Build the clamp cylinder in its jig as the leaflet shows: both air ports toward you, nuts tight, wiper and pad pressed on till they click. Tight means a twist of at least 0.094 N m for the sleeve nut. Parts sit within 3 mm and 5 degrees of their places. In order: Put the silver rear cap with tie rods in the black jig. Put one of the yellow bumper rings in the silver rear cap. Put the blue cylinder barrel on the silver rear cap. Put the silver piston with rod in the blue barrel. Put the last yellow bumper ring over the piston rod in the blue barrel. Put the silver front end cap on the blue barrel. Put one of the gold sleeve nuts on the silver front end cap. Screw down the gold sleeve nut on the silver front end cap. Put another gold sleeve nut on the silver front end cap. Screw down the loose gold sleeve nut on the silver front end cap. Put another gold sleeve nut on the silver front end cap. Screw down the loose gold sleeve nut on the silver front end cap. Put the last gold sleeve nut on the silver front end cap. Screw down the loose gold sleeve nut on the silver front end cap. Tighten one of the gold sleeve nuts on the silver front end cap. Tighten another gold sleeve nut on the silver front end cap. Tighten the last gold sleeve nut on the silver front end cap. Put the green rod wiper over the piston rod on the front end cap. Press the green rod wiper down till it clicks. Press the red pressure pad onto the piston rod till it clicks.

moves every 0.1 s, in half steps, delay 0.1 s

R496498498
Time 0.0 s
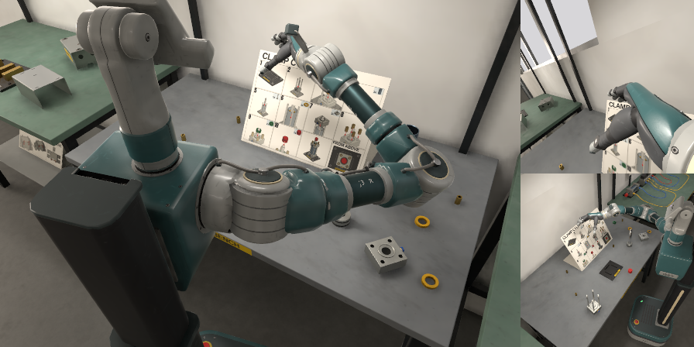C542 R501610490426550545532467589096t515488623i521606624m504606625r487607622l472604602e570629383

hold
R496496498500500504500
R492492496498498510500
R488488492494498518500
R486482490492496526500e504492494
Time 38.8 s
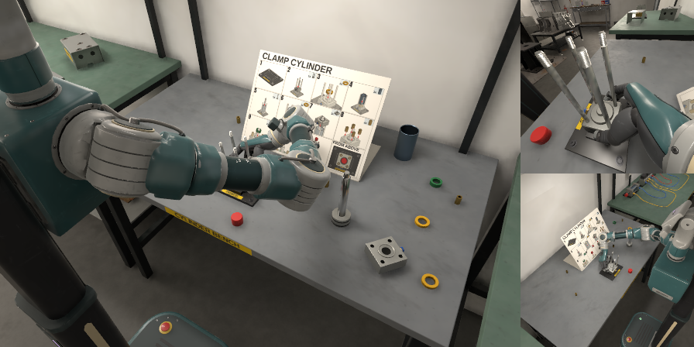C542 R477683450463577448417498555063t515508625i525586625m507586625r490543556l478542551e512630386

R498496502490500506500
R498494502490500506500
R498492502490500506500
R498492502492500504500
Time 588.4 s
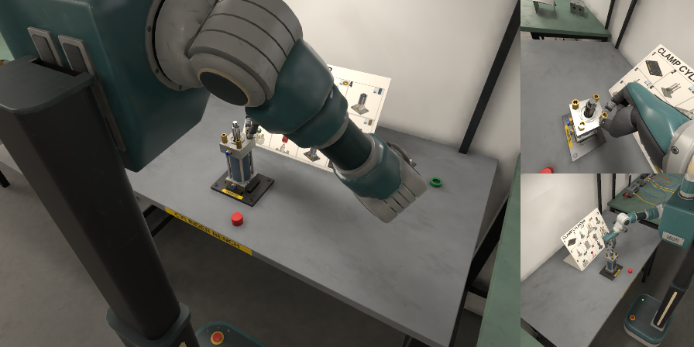C542 R486645452468595495486500599001t514534624i517555625m507545563r490543555l478542551e544611358

R496498498502512498500
hold
R496498500500502500500t516535482
hold
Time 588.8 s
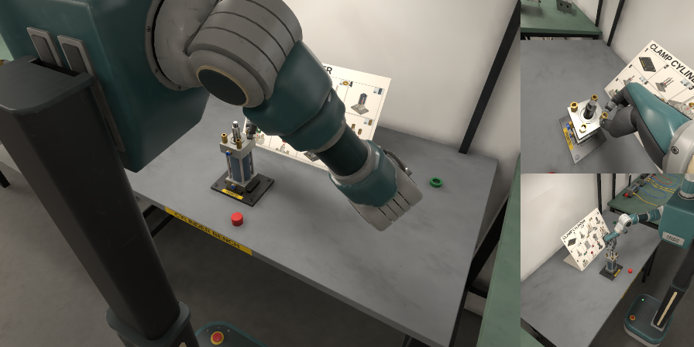C542 R486645451469595497490500600001t514534624i517555625m507545563r490543555l478542551e543611357

hold
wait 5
R496498500500494500500t509519494i502483493
R496496500500488500500t500501500i500499500
R496490500500482500500t501499500i501501500
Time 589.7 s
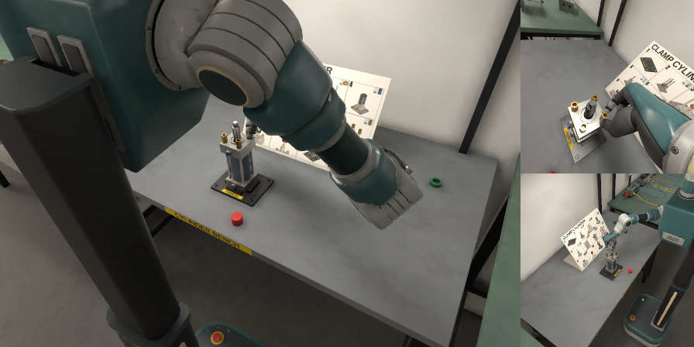C542 R486645451469595496486500599003t513533624i516556626m507545563r490543555l478542551e544611358

R498478500500482500500t501499500i501501500
R498460500500484500500t501499499i500501499
R496446500500488500500t501498499i500502499
R494442502500488502500t501495500i499508500m500498503r500498504l500499503
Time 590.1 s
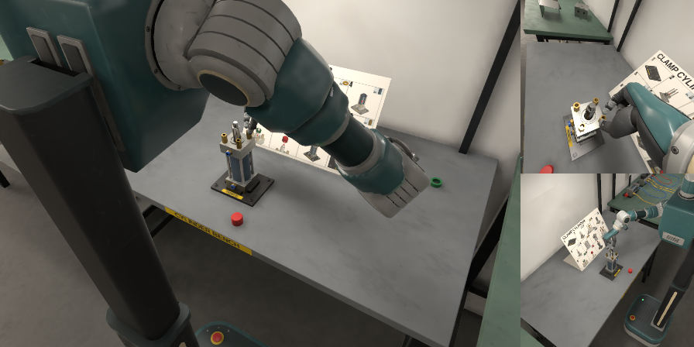C542 R485638451469595492475500597005t513531624i517557625m507545563r490543555l478542551e547607361

R490446504498480502500t501497500m500499503
R486460510498466504500i499505500m500499507r500498507l501498506
R482476514498452504500t501500501i499502500m500501505
R480490516496442506500m500500503r500500504l500500503
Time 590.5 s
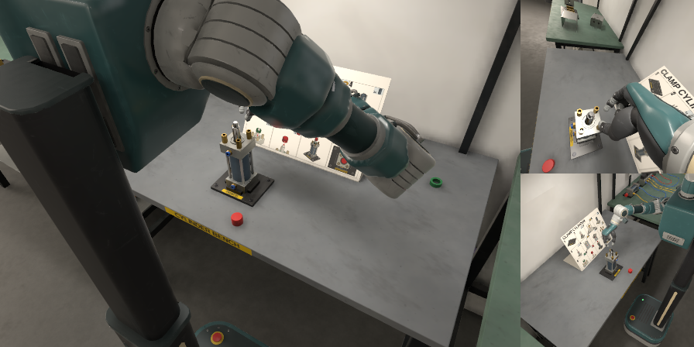C542 R483630453470594485454500589012t514528624i516565625m507544569r490540563l479539557e549602370

R478496514496438506500m500500502r500500502l500500502
R476498514496436506500m499500502r500500502
R476500514496436504500r500500502
R476502514496436504500m500500502l501500501
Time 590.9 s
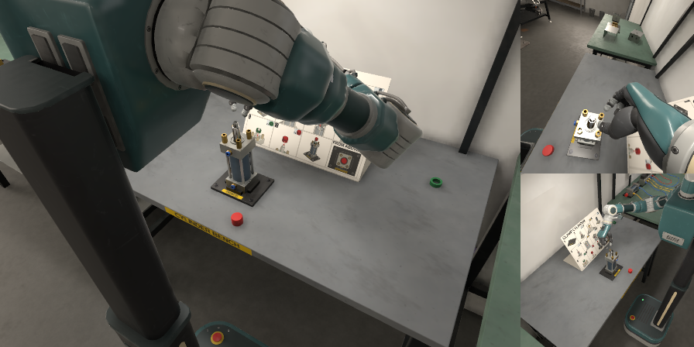C542 R479629455477592470421500561012t515528625i515566625m506544571r490540565l478539559e546598385

R476504514494436504500m500500502
R478506512494442502500m500500502
R480508510496450500500m500500502
R486508506498464500500
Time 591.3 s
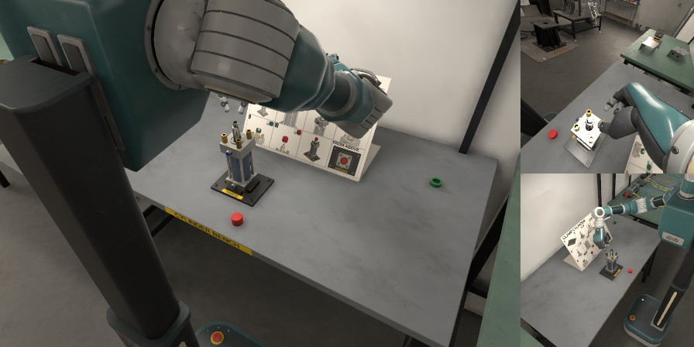C542 R476630457488591460404500529012t515528625i515566625m506544573r490541566l479539560e539595397

R490506502498478500500
R496504500498490500500
hold
hold
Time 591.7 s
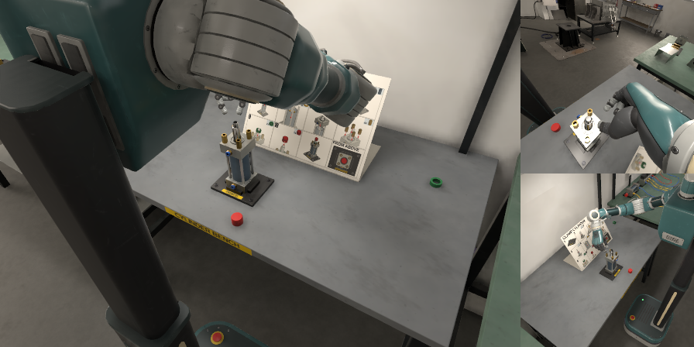C542 R475632458493590457401499514012t515528625i515566625m506544574r490541566l479539560e533593403

hold
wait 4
R498504498t500501500i500499500
R498512498
R498526498
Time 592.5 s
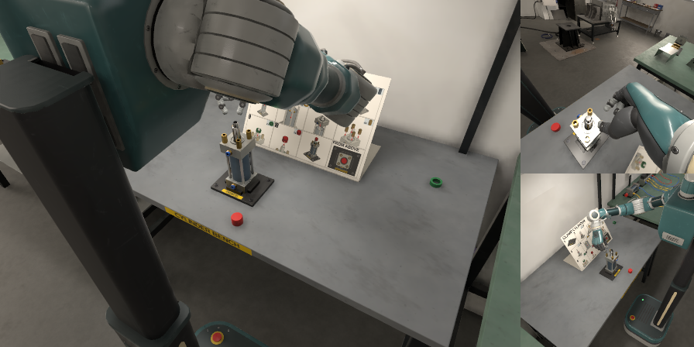C542 R475632458493590457401499515011t515528625i515565625m506544574r490541566l479539560e533593403

R498534500
R498540500
R498540500
R496538500
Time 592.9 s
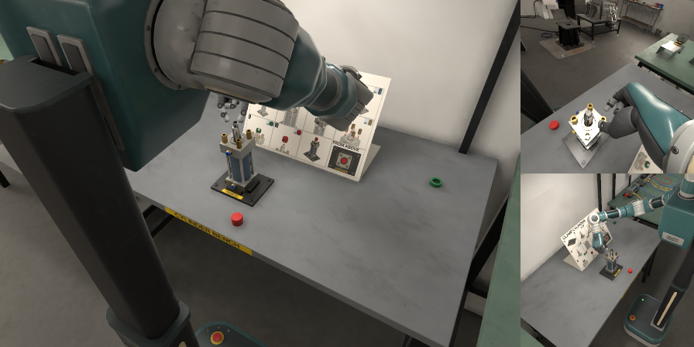C542 R475639458493590457401499515010t515529625i515565625m506544574r490541566l479539560e531594402

R496530500
R498522498
R498514498
hold
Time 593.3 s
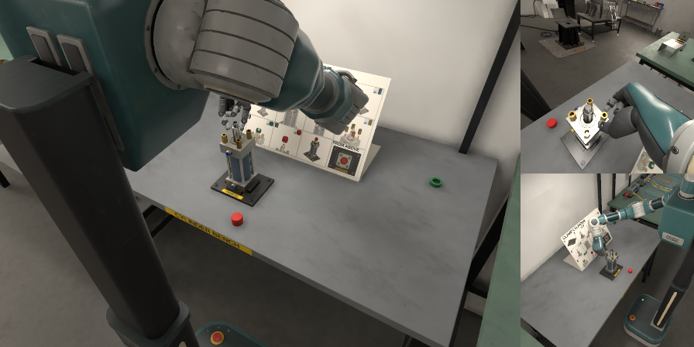C542 R475645458493590457401499515010t515529625i515565625m506544574r490541566l479539560e530596402

hold
hold
R498498500502512500500t500501500i500499500
R500498500502526500500
